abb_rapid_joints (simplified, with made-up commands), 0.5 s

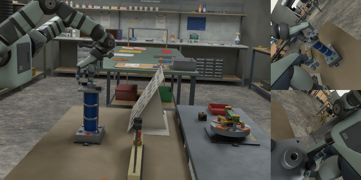R joints 139 -16 26 82 -13 -91 -157, 397 -10 237, 0 0 -100, -93 -38 0, 18, tips 13 19 105, 12 61 105, 6 37 62, -8 34 55. L joints 145 57 46 121 39 -32 -89, 412 174 251, 0 0 -100, -26 97 0, 52, tips 12 -7 105, 20 -71 105, 5 -71 105, -9 -34 55. Torso joints 709. Base. Camera 677 -1355 502, -4 98 -21, 100 5 4
T_ROB_R: MoveAbsJ [139.3,-16.0,26.5,82.2,-13.4,-91.2,-156.5], v10, fine, tool0;
T_ROB_R: g_MoveTo 17.7;
T_ROB_R: Set_thumb [13.1,18.5,104.8];
T_ROB_R: Set_index [12.3,60.8,105.3];
T_ROB_R: Set_middle [5.6,36.8,61.7];
T_ROB_R: Set_ring [-8.2,33.6,55.3];
T_ROB_L: MoveAbsJ [145.1,56.8,46.3,120.6,39.2,-32.3,-89.3], v10, fine, tool0;
T_ROB_L: g_MoveTo 51.6;
T_ROB_L: Set_thumb [12.3,-6.9,104.7];
T_ROB_L: Set_index [20.1,-71.1,105.4];
T_ROB_L: Set_middle [4.9,-71.3,105.4];
T_ROB_L: Set_ring [-8.8,-33.6,55.0];
Set_torso [708.8];
Set_base [0.0,0.0,0.0];

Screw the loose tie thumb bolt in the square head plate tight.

T_ROB_R: MoveAbsJ [138.6,-14.4,27.6,82.5,-11.9,-90.8,-154.1], v20, fine, tool0;
T_ROB_R: g_MoveTo 9.5;
T_ROB_R: Set_thumb [12.8,24.8,104.0];
T_ROB_R: Set_index [12.9,53.1,104.9];
T_ROB_R: Set_middle [5.6,36.9,61.9];
T_ROB_R: Set_ring [-8.2,33.6,55.4];
T_ROB_L: g_MoveTo 52.0;
T_ROB_L: Set_thumb [12.5,-6.5,104.7];
T_ROB_L: Set_index [20.0,-71.6,105.4];
T_ROB_L: Set_middle [4.9,-72.1,105.4];
Set_base [0.0,-0.1,0.0];
